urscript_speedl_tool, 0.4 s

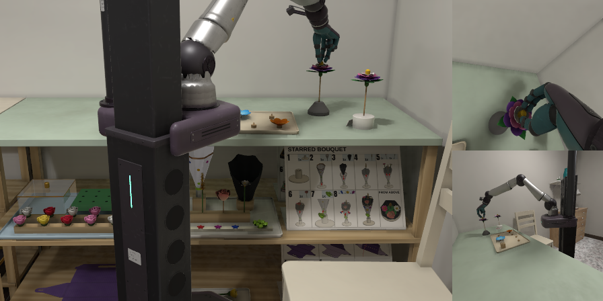R 345 259 1836, 0 100 0, 62 0 79, 16, tips 14 31 124, 24 62 125, 6 62 125, -10 43 56, -22 41 51. Base. Camera 1243, 0 31 95, 100 -1 0

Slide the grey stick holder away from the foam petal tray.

speedl(in_tool([-0.009, -0.081, -0.060, 0.00, 0.00, -0.06]), a=5)
rq_move(213)
set_thumb([0.000, 0.000, 0.000])
set_index([0.000, -0.001, 0.002])
set_middle([0.000, 0.000, 0.000])
set_ring([0.000, -0.009, 0.016])
set_little([0.002, -0.005, 0.011])
set_base([0.000, 0.000, 0.000])
